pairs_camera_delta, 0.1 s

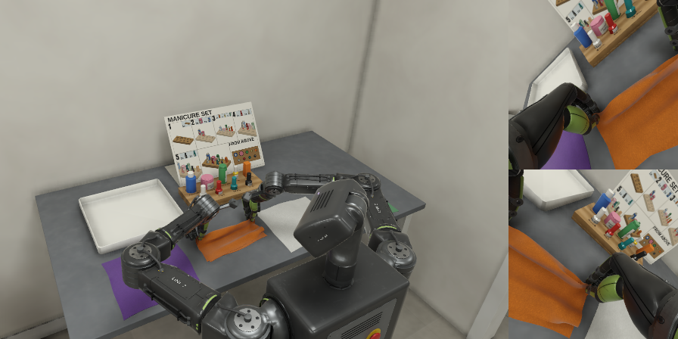R -15 176 1518, -3 87 50, -62 -41 67, 0, tips 15 37 125, 21 52 126, 4 49 126, -12 47 122, -28 49 110. L -189 231 1412, -5 86 51, 47 46 -75, 0, tips 15 -42 122, 21 -54 125, 4 -53 124, -12 -50 122, -28 -52 109. Base. Camera 967, 5 -86 -51

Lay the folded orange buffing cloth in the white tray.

R: position x=+5 y=-18 z=-18 rotation rx=+0.0 ry=+0.2 rz=+0.0 thumb thumb_x=+3 thumb_y=+25 thumb_z=-10 index index_x=-2 index_y=-13 index_z=-5 middle middle_x=+0 middle_y=-7 middle_z=-4 ring ring_x=+0 ring_y=+0 ring_z=+0 little little_x=+0 little_y=+0 little_z=+0 | L: position x=+3 y=-19 z=-17 rotation rx=+0.6 ry=+0.3 rz=+0.4 thumb thumb_x=+2 thumb_y=-14 thumb_z=-6 index index_x=-1 index_y=+9 index_z=-4 middle middle_x=+0 middle_y=+2 middle_z=-1 ring ring_x=+0 ring_y=+0 ring_z=+0 little little_x=+0 little_y=+0 little_z=+0 | base forward=+0 left=+0 turn_left=+0.0
